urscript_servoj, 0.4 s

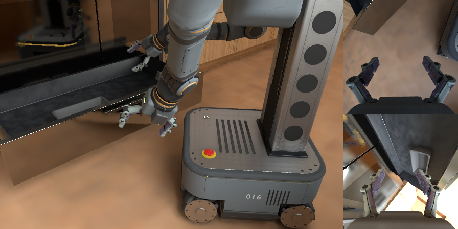R joints -26 21 117 -11 -45 -15, 468 -332 272, 75 -23 -62, -31 71 -63, 82. L joints -60 117 134 -14 -28 -126, 349 230 293, 44 -31 -84, -89 -25 -38, 106. Torso joints 305. Camera 237 911 760, 4 -85 -52, -100 -6 2
servoj([-0.4488, 0.3635, 2.0368, -0.1868, -0.7768, -0.2615]) # right
rq_move(58) # right
servoj([-1.0499, 2.0474, 2.3443, -0.2401, -0.4904, -2.1980]) # left
rq_move(0) # left
set_torso([0.305])

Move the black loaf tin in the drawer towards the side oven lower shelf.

servoj([-0.2584, 0.3964, 1.9295, 0.0990, -0.8093, 0.2797]) # right
servoj([-1.0518, 2.0489, 2.3434, -0.2462, -0.4916, -2.1953]) # left
